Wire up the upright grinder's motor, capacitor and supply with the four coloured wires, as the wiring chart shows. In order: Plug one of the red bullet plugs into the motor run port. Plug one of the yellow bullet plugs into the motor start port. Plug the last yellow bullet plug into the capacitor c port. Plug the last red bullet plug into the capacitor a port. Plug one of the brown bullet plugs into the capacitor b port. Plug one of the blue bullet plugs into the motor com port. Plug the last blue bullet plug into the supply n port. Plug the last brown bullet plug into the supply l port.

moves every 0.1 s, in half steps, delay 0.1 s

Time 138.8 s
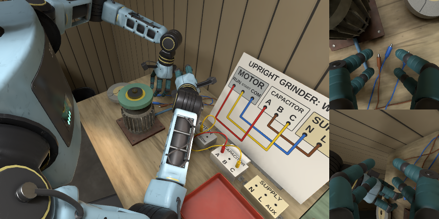C546 R522616399511531594540586467027t519478631i519521631m481522631r481479631e493612275 L493644416475596492472500596035t519526631i519474631m481475631r481525631e437567441

L500498497
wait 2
R499496492 L496506492499500504500t500495500i500505500m500505500r500495500
R498494486 L493518485497502510500e526506491
R495492477 L488532476494504523500t500495500i500505500m500505500
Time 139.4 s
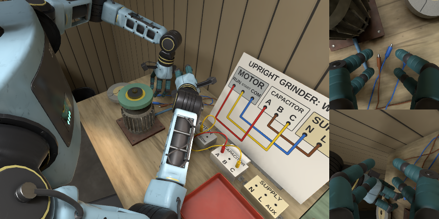C546 R522616399511531594540586467027t519478631i519521631m481522631r481479631e493612274 L493645415474596492472500596031t519523631i519476631m481477631r481524631e438567440

R494490471 L485542472492506531500t500496500i500505500m500505500r500495500
R495490469 L484548471492506531500t500497499i500506498m500506498r500495498
R495490472 L484550474493504527500t500489496i500517494m500517494r500483494
R496492478 L487546481496502516500t500497499i500504499m500505499r500496499
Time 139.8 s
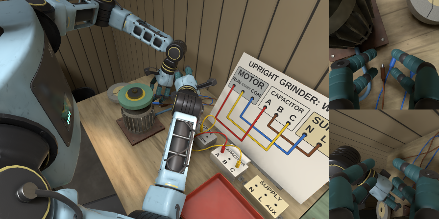C546 R521614395511531594540586467027t519478631i519521631m481522631r481479631e492613270 L490652411458590489475500597019t519518630i519483630m481483630r481517630e447572436

R497494483 L491542486t500493498i500510497m500511497r500489497
L496532492t500505502i500492503m500492503r500507503
R497498493 L498524496t500505502i500493503
L500514503i500492503
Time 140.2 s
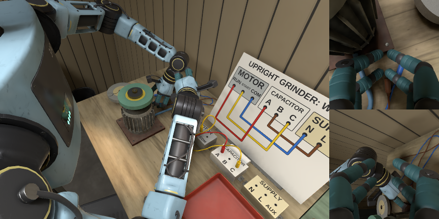C546 R521614392511531594540586467027t519478631i519521631m481522631r481479631e492614269 L489659409453587488476501597010t519514629i519488629m481489629r481511629e450575434

L500506510504500495500
L501502513504498491500
L503500512503496485500
L509500509505494479500
